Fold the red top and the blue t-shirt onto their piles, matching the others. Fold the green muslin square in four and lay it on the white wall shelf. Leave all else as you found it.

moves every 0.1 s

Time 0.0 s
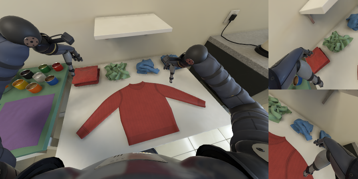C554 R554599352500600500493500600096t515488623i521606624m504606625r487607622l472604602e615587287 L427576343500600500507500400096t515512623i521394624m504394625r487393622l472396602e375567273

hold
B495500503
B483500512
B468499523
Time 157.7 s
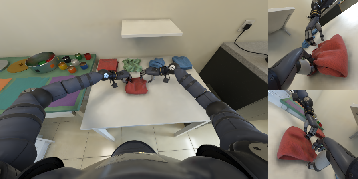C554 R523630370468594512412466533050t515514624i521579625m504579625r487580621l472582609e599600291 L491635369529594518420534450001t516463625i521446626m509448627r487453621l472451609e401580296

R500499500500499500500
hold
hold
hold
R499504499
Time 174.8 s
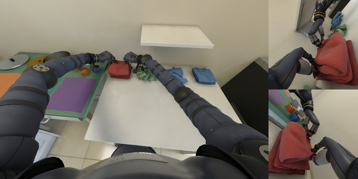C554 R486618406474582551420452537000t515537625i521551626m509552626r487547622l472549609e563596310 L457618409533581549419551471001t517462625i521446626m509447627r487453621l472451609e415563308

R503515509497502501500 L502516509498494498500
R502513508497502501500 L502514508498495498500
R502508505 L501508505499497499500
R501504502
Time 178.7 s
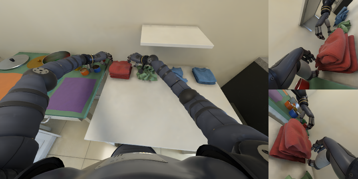C554 R496619406475584548422453541035t515522625i521572626m504572625r488572621l472575609e571597307 L448619410531581549422552464036t515479624i521428625m504428625r487428622l472426609e412564307

R507495491 L493494492
R507493487 L492491489
R506492483 L491489485
R506491480 L490488481
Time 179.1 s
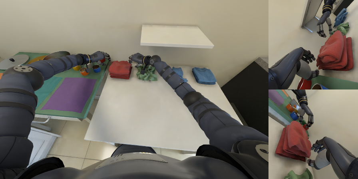C554 R500617400475584548422453541035t515522625i521572626m504572625r488572621l472575609e576599304 L444615405531581550422552464036t515479624i521428625m504428625r487428622l472426609e403559303

R506490479 L491487479e474480485
R506491477 L493488479
R506491477 L494489478499500500500
R508493477498501500500 L495491477498500500500
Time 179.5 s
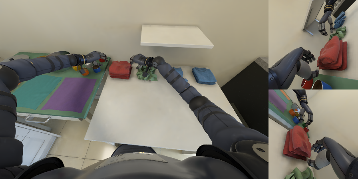C554 R502613392475584548422453541035t515522625i521572626m504572625r488572621l472575609e583602300 L441611397531581550422552464036t515479624i521428625m504428625r487428622l472426609e392551296

R508493477497502501500 L497492478496499500500
R509494477495504502500 L499494478494498500500
R510495477493505502500 L500494478493498500500
R510495476492506501500 L500494477492498500500e488485485
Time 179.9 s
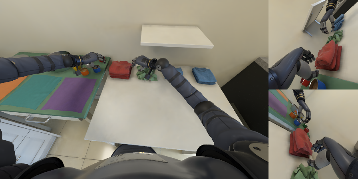C554 R506610380475587544426454549035t515522625i521572626m504572625r488572621l472575609e589605295 L439607386530585544423549458036t515479624i521428625m504428625r487428622l472426609e386544289

R511495475492506501500 L501494476491497500500e489486486
R512495474493506502500 L503494475491497500500e490486486
R513495473493506502500 L504495474492497500500e491485486
R514495472493506501500 L505495473492498501500e493484487
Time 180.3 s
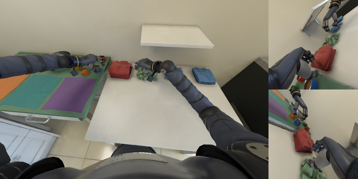C554 R511608369477590536432458560035t515522625i521572626m504572625r488572621l472575609e594607289 L440605375528589535426543449036t515479624i521428625m504428625r487428622l472426609e381538282

R514496472492506501500e516499489 L506496473492498501500e494484487
R513497473493505501500 L506497473492497500500e495484487
R513498474494505501500 L507498475492498500500e498483490
R510498479495504501500 L506498480494498500500
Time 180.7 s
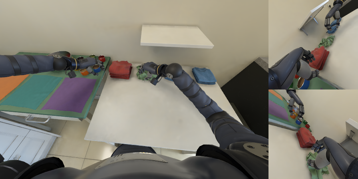C554 R517607358478593530437463568035t515522625i521572626m504572625r488572621l472575609e601607284 L443604365527593526427537442036t515479624i521428625m504428625r487428622l472426609e379531277

R507499486496503501500 L505499486496499500500
R503500494
R501500499
L500500500
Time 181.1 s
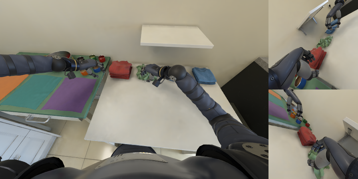C554 R519606353478594527440465572035t515522625i521572626m504572625r488572621l472575609e602607282 L444604360526594522428534440036t515479624i521428625m504428625r487428622l472426609e379529276

hold
hold
B500500505
B500500514
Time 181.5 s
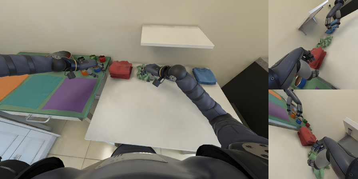C554 R519606353478594527440465572035t515522625i521572626m504572625r488572621l472575609e603607281 L444604359526594522428534440036t515479624i521428625m504428625r487428622l472426609e379529277

B499500524
R498500499 L498500500 B499500534
L498499499 B498500543
B498500551
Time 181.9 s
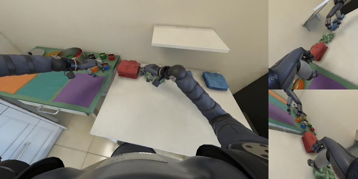C554 R519606353478594527440465572035t515522625i521572626m504572625r488572621l472575609e603607280 L444604359526594522428534440036t515479624i521428625m504428625r487428622l472426609e380529278

R499500500 L499500499 B498500558
B498500565
B498500571
L499500499500499500500 B497500575
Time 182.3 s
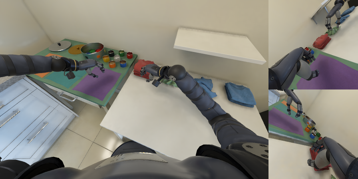C554 R519607353478594527440465572035t515522625i521572626m504572625r488572621l472575609e604607279 L444604359526594522428534440036t515479624i521428625m504428625r487428622l472426609e380529279

R499499500500499500500 B497500578
L500499499 B497500580
B497500582
B497500582
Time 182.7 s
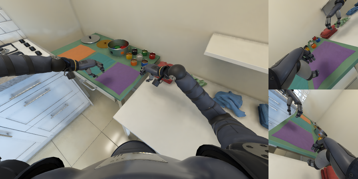C554 R518606353478594526439465572035t515522625i521572626m504572625r488572621l472575609e604607279 L443604359526594522428534439036t515479624i521428625m504428625r487428622l472426609e381529279

B497500581
B497500578
B498500574
R501500499 B498500568
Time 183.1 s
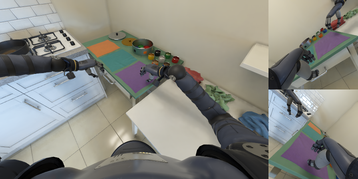C554 R519606353478594526439465572035t515522625i521572626m504572625r488572621l472575609e602607282 L443604359526594522428534439036t515479624i521428625m504428625r487428622l472426609e379529276

B498500562
L501500500 B498500555
B498500548
R501500500 B498500539
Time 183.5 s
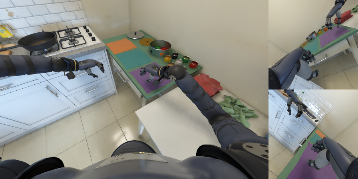C554 R519606353478594526439465572035t515522625i521572626m504572625r488572621l472575609e603607281 L444604359526594522428534439036t515479624i521428625m504428625r487428622l472426609e380529277

L502500500 B499500530
R502500500 B499500520
R502500500500501500500 B499500510
L501499501500501500500 B496500502
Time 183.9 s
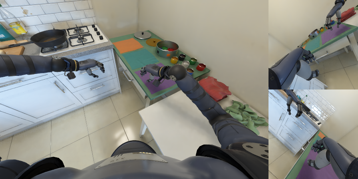C554 R519606353478594527440466572035t515522625i521572626m504572625r488572621l472575609e603607282 L444604359526594522428534439036t515479624i521428625m504428625r487428622l472426609e379529276

B485500500
B470500500
B457500500
B447500500
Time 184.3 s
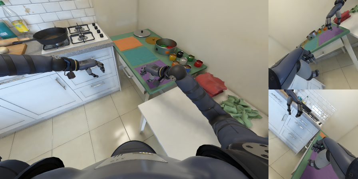C554 R519607352478594526440466572035t515522625i521572626m504572625r488572621l472575609e603607281 L444604359527594521428534440036t515479624i521428625m504428625r487428622l472426609e379529275

B442500501
B441500501
B445500501
B453500501
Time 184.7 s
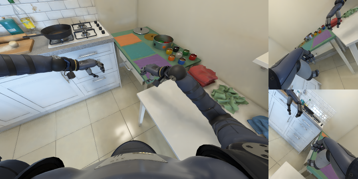C553 R519606353478594527440465572035t515522625i521572626m504572625r488572621l472575609e602607285 L444604360527594522428535440036t515479624i521428625m504428625r487428622l472426609e379529279

B464500500
B478500500
B492500499
B500500493
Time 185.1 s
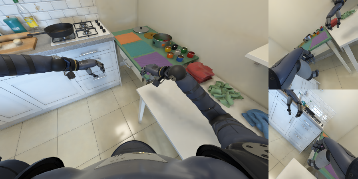C553 R519606353478594527440465572035t515522625i521572626m504572625r488572621l472575609e602607282 L444603360527594522428535440036t515479624i521428625m504428625r487428622l472426609e379529276

B501500484
B500500474
R502498498 L502499498 B499500466
R502499499 L502499499 B499500458
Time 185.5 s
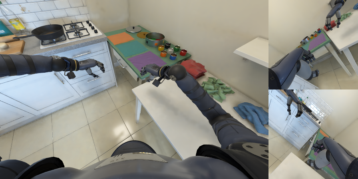C554 R519606353478594527440465572035t515522625i521572626m504572625r488572621l472575609e601607284 L444604360527594522428535440036t515479624i521428625m504428625r487428622l472426609e378529274

B499500451
R501501501 L501500501 B498500444
B498500438
L502499499 B498500432
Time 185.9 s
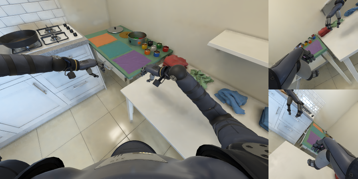C554 R520606353478594527440466572035t515522625i521572626m504572625r488572621l472575609e601607284 L444604360527594522428534440036t515479624i521428625m504428625r487428622l472426609e378529273

B498500427
B498500423
B498500421
B497500419
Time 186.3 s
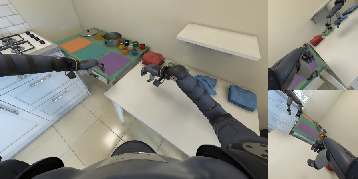C554 R520606353478594527440466572035t515522625i521572626m504572625r488572621l472575609e601607285 L445604360527594522428534440036t515479624i521428625m504428625r487428622l472426609e378529272

R501499499 B497500417
B497500416
B498500417
B498500419
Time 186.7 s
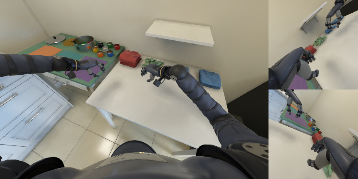C554 R520606353478594527440465572035t515522625i521572626m504572625r488572621l472575609e601606285 L445604360527594522428534440036t515479624i521428625m504428625r487428622l472426609e377529273

L500500500 B498500422
B498500426
B498500431
B498500436
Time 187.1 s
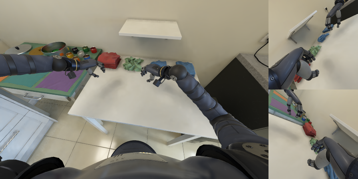C554 R520606353478594527440465572035t515522625i521572626m504572625r488572621l472575609e603606282 L445604360526594522428534440036t515479624i521428625m504428625r487428622l472426609e379529276

R499500500 B498500442
B498500449
L499500499 B498500457
B499500464
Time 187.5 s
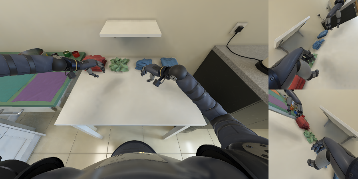C554 R520606353478594527440465572035t515522625i521572626m504572625r488572621l472575609e602607283 L444604360526594522428534440036t515479624i521428625m504428625r487428622l472426609e378529275

R499500500 B499500473
L499500500 B500500482
R498500500 B500500491
L498500500
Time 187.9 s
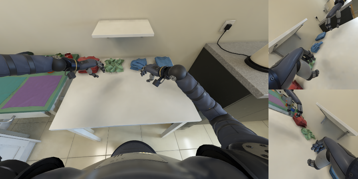C554 R519606353478594527440465572035t515522625i521572626m504572625r488572621l472575609e602607282 L444604360526594522428534440036t515479624i521428625m504428625r487428622l472426609e379529276

hold
hold
hold
R501500501t500502500i500498500r500499500 Lt500501500i500499500m500499500r500498500l500498500
R502501505t500503499r500498500l500498500 L499500499t500505500i500494500m500495500r500494500l500494500
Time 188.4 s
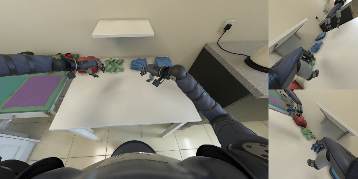C554 R519606353478594527440465572035t515522625i521572626m504572625r488572621l472575609e602607282 L444604360527594522428534440036t515479624i521428625m504427625r487427622l472426609e379529276

R504502510500499500500t500508499i500495499m500499500 L499500497
R507504518499498499500t500501500i500499500m500498501 L498499494501501499500
R509506524498498499500 L497499492t500502500
R510507528499498499500m500499500 L497499492501501499500
